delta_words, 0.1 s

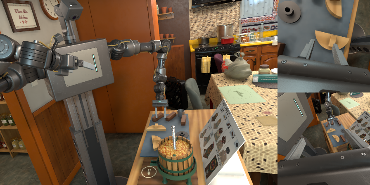R -263 148 760, 38 46 80, 91 -7 -40, 110. L 68 665 1215, -11 86 -50, -98 0 21, 50. Base. Camera 1546, -5 35 93, 99 14 0

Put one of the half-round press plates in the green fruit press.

R right 0 L left 26 up 7 away 1 cw 1 B500500500
